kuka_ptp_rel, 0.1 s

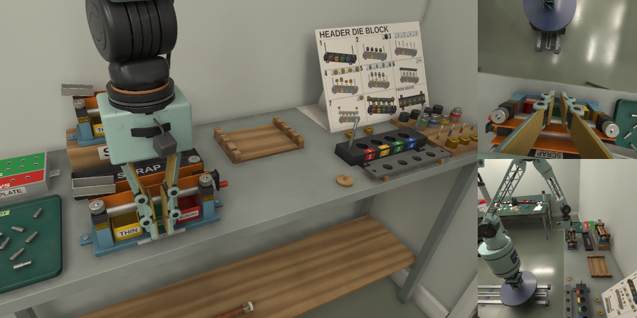R joints -14 39 118 1 23 14, 677 159 46, 0 0 -100, 1 100 0, 15. Torso joints 147. Base. Camera 235 219 472, 75 -36 -56, -42 -91 3

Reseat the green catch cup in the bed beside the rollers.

PTP_REL {A1 -0.20, A2 -0.84, A3 1.07, A4 0.07, A5 -0.17, A6 0.14}
GRIP(21.5)
